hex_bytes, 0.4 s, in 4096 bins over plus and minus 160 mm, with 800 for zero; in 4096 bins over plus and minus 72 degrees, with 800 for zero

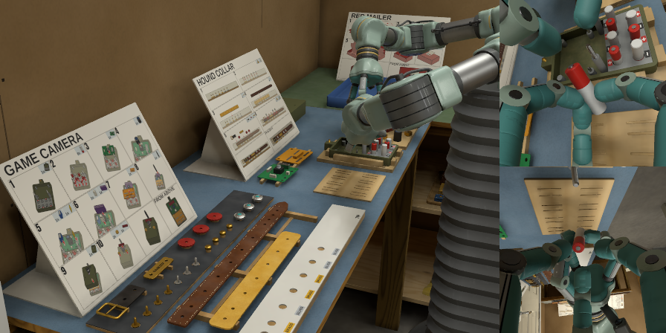R 307 502 1584, -9 82 -57, 65 -38 -65, 26, tips 0 -21 147, 18 11 147, -18 10 146. L 289 555 1550, 13 52 84, 99 -1 -14, 7, tips 0 20 132, 5 -4 132, -7 -4 132. Base. Camera 663, 0 38 92, 100 0 0

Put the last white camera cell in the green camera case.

7FB8017FC7FB7F680DD0F800800800800800800800800800804806805801804804FFF800800800800800800800800800800800800
